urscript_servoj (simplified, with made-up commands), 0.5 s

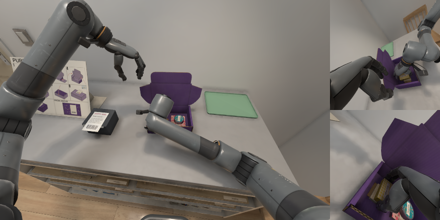R joints 42 16 -55 100 10 -92 65, 564 51 886, 1 -2 -100, 100 2 1, 65, tips 16 13 124, 28 94 125, 6 95 124, -16 87 121. L joints 55 56 -19 105 95 -91 -14, 565 159 1131, 0 0 -100, -37 93 0, 40, tips 17 -18 124, 26 -74 125, 6 -75 125, -15 -75 121. Torso joints 630. Base. Camera 131 5 1387, 70 4 -71, 5 -100 0
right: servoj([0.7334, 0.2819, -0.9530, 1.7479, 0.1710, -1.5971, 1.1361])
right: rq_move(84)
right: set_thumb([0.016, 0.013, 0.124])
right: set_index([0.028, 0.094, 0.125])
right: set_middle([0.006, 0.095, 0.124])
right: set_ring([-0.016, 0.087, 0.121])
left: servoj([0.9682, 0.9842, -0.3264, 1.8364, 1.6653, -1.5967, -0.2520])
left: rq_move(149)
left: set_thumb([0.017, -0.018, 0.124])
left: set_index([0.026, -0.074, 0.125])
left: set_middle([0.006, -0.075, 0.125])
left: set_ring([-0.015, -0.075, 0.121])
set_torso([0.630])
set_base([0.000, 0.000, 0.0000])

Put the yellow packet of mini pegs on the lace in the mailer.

right: rq_move(65)
right: set_thumb([0.016, 0.009, 0.124])
right: set_index([0.028, 0.097, 0.125])
right: set_middle([0.006, 0.099, 0.124])
right: set_ring([-0.016, 0.090, 0.121])
left: set_thumb([0.017, -0.019, 0.124])
set_base([0.000, 0.000, -0.0003])
